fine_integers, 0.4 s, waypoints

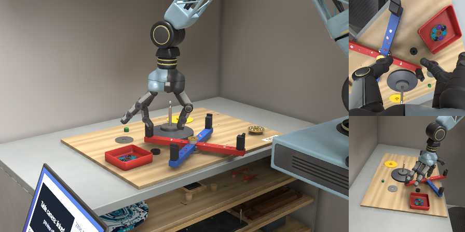R 594 251 118, 2 3 -100, 60 80 3, 72, tips 0 -49 176, 30 125 157, 0 46 178, -30 123 159. Camera -524 1038 559, 77 -57 -29, -59 -81 0
59432,25122,11816,9930,29723,489,7152,0,-4861,17594,3034,12482,15666,0,4620,17801,-3034,12253,15901

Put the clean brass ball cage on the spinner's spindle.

57975,9635,12303,9049,30045,438,7204,0,-4970,17606,3034,12561,15581,0,4609,17804,-3034,12553,15601
